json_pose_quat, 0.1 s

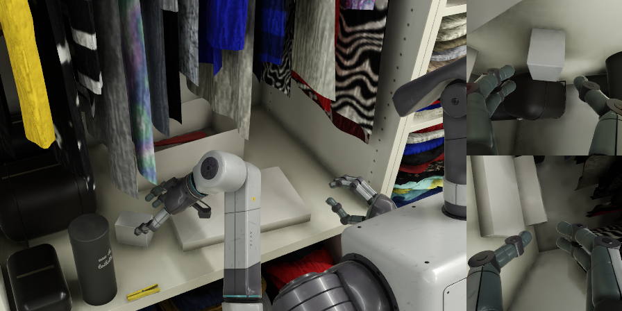R 503 -80 119, 91 42 1, 6 -15 99, 32, tips 0 -25 145, 12 24 146, -12 24 146. L 656 323 83, 47 54 -70, -78 62 -5, 78, tips 0 48 146, 12 -47 147, -12 -47 147. Camera -199 585 910, 70 -39 -60, -46 -89 4
{"right": {"position": [0.503, -0.080, 0.119], "rotation": [0.330, 0.425, 0.560, 0.629], "gripper": 0.032, "thumb": [0.000, -0.025, 0.145], "index": [0.012, 0.024, 0.146], "middle": [-0.012, 0.024, 0.146]}, "left": {"position": [0.656, 0.323, 0.083], "rotation": [0.360, -0.409, 0.826, 0.147], "gripper": 0.078, "thumb": [0.000, 0.048, 0.146], "index": [0.012, -0.047, 0.147], "middle": [-0.012, -0.047, 0.147]}}

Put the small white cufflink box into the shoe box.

{"right": {"gripper": 0.031, "thumb": [0.000, -0.024, 0.145], "index": [0.012, 0.024, 0.147], "middle": [-0.012, 0.023, 0.147]}, "left": {"position": [0.664, 0.334, 0.065], "rotation": [0.337, -0.410, 0.835, 0.146], "gripper": 0.071, "thumb": [0.000, 0.042, 0.146], "index": [0.012, -0.043, 0.147], "middle": [-0.012, -0.044, 0.147]}}
